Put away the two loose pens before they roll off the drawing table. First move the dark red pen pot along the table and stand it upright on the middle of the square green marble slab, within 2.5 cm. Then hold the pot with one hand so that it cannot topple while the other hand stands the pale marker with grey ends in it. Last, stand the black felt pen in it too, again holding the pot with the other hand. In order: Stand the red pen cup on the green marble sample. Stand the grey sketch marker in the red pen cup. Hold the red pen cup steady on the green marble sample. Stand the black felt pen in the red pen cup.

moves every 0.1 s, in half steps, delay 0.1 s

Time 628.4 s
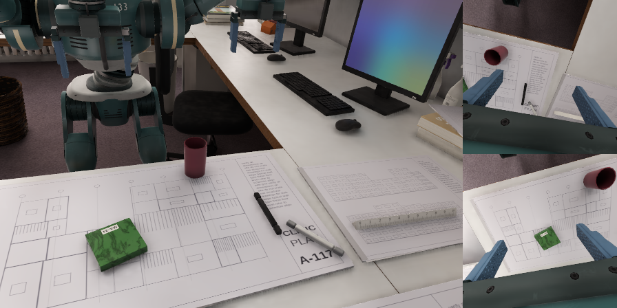C534 R436568421501600500596500530110e365527439 L521565472500600500595500530110e525523546

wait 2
L504500501
L512500501496498502500
L516500502492498501500
L523502502489498502500e505512521
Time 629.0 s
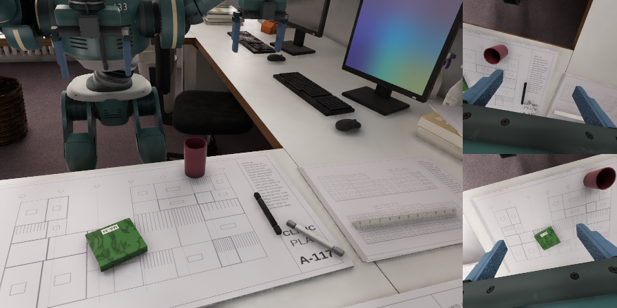C534 R436568421501600500595500530110e365527439 L522565473499600498595501531110e525524547

L530502502489498502500e504512522
L536502504488498503500e507520525
L541506505483496503500e511528530
L545510503480496503500e511532533
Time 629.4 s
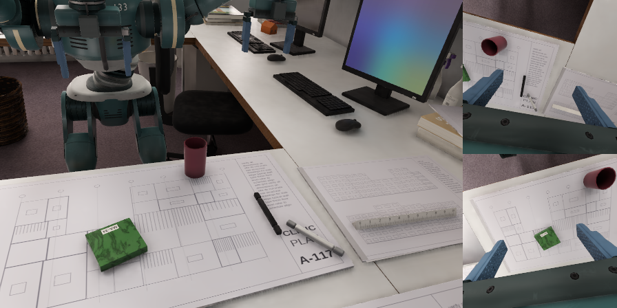C534 R437568421501600500595499530110e365527439 L531565473497599486594507533110e527529554

L546512501479498505500e512538531
L549516501479500505500e513546529
L551522497478500504500e513552527
L550526492475500504500e512556524
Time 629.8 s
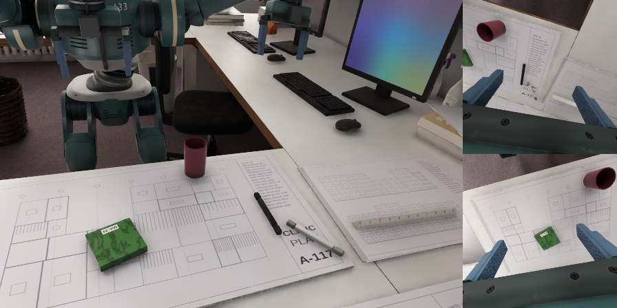C534 R437568421501600500596500530110e365527439 L541569473494595470594516531110e530539560

L547530487473502503500e514560518
L542536479474504501500e515566510
L536540467474508501500e515568496
L529542457474510499500e514570491
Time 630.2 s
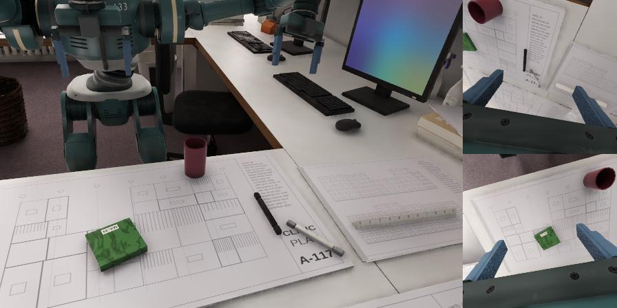C534 R436568421501600500596500530110e365527439 L551576469490587452594524524110e533553562

L520542445472512497500e514568481
L509538430474516496500e514570466
L498536417476518493500e512566452
L483528404474520489500e508556444
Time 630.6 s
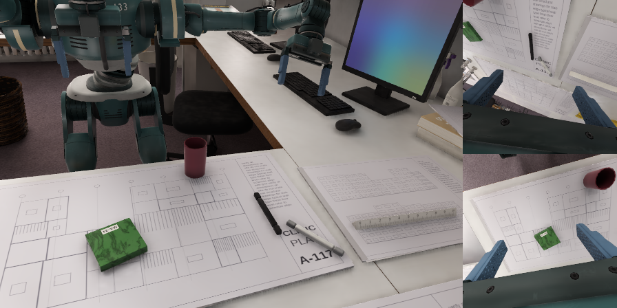C534 R437568421501600500595500530110e365527439 L553585454486577437597524508110e536568555

L468518393473524486500e506544433
L455506384474528481500e502536425
L443492378473528476500e499522418
L430480378473530473500e496510413
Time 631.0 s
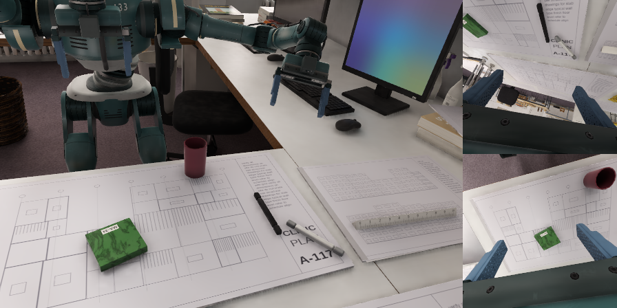C534 R437568421501600500596500530110e365527440 L544587429482565426598510485110e537577538

L421468380475532467500e491498410
L415466385478536459500e486484406
L419478400484542447500e483472411
L439502424495546432500e480466422
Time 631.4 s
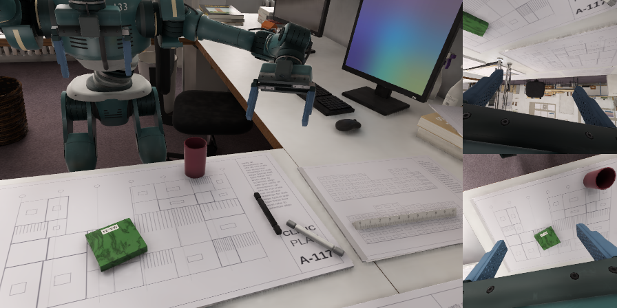C534 R437568421501600500595500530110e365527439 L529581407480559422591481462110e535575522

L466522448504548426500e481460434
L486532468511548427500e482460450
L501530478514546429500e483462456
L509522484516544430500e479458460
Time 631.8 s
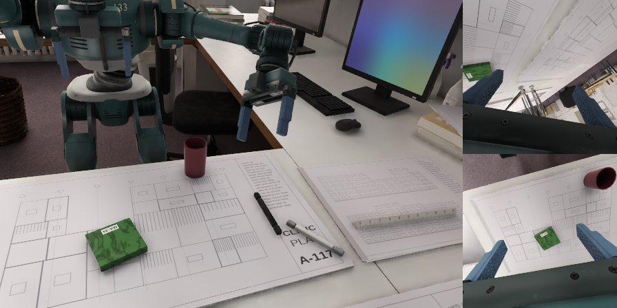C534 R437568421501600500595500530110e365527439 L522586396490573432543442431110e529565505

L517514490518542434500e480456466
L525506496520540438500e479458470
L532500501520538441500e480458476
L536496504522536445500e481464479
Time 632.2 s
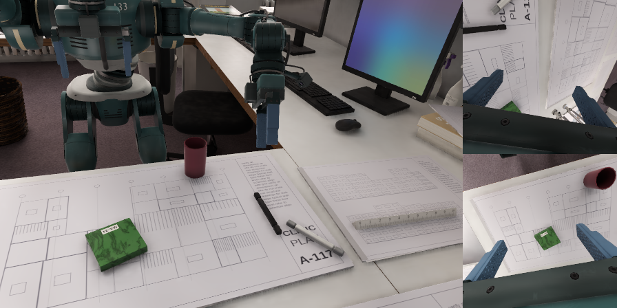C534 R436569421500600500596500530110e365527439 L527588394506582443497443418110e526558500

L538488505522532449500e481464482
L539484508523528455500e482468484
L539480511522526459500e484470488
L537478510521522464500e484472491
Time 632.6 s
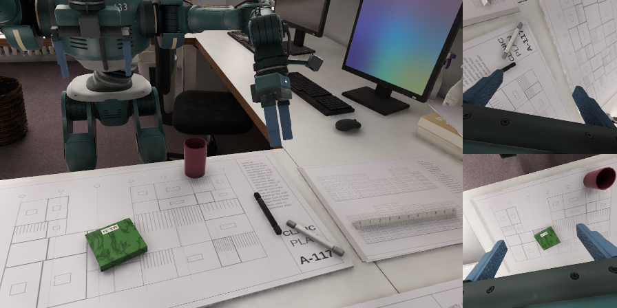C534 R437568421501600500595500530110e365527440 L535586396525585454460465415110e522550495

L535478510518518468500e487474491
L529478511517516473500e489478495
L525478510515514476500e491482496
L521480508512510479500e491482496
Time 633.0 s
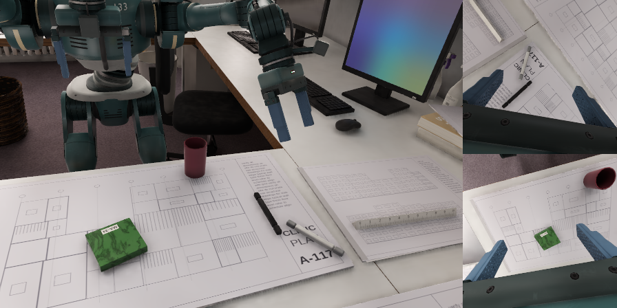C534 R437568421501600500596500530110e365527439 L543580398540583461442490419110e519544494

L518484506510506485500e491488496
L512488504507504490500e493490500
L508494503503504495500
L502496501501502498500
